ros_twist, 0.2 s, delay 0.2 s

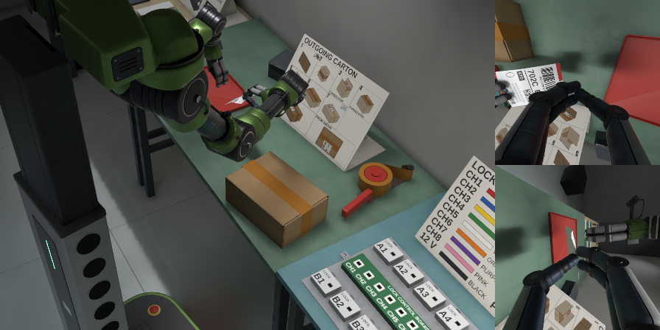R 606 156 223, -5 93 -37, -2 37 93, 0, tips 0 -7 144, 12 6 146, -12 6 146. L 598 302 208, 5 -34 -94, 13 93 -34, 0, tips 0 4 144, 12 -4 147, -12 -6 146. Base. Camera -461 -1117 1513, 46 55 -69, 77 -63 1

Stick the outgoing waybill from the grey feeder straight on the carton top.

right_twist: {linear: {x: -0.002, y: -0.002, z: 0.002}, angular: {x: 0.00, y: 0.00, z: 0.00}}
right_gripper: {position: 0.000}
right_thumb: {thumb_x: 0.000, thumb_y: 0.000, thumb_z: 0.000}
right_index: {index_x: 0.000, index_y: 0.000, index_z: 0.000}
right_middle: {middle_x: 0.000, middle_y: 0.000, middle_z: 0.000}
left_twist: {linear: {x: -0.002, y: -0.002, z: 0.002}, angular: {x: 0.00, y: 0.00, z: 0.00}}
left_gripper: {position: 0.000}
left_thumb: {thumb_x: 0.000, thumb_y: 0.000, thumb_z: 0.000}
left_index: {index_x: 0.000, index_y: 0.000, index_z: 0.000}
left_middle: {middle_x: 0.000, middle_y: 0.000, middle_z: 0.000}
cmd_vel: {linear: {x: -0.159, y: -0.248}, angular: {z: -0.04}}
